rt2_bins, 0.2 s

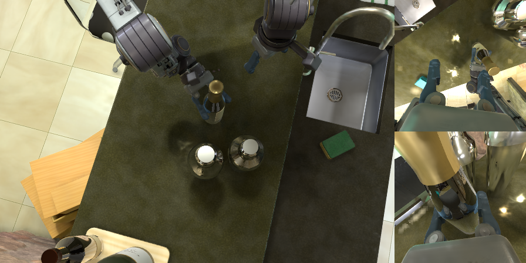R 350 -15 130, 86 38 -34, 40 -92 0, 58. L 329 94 333, 0 -1 -100, 32 -95 1, 72. Base. Camera 615 -120 1053, -22 4 -97, 25 97 -1

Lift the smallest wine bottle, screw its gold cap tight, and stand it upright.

0 135 105 126 129 127 115 81 128 128 128 128 128 128 1 128 128 128
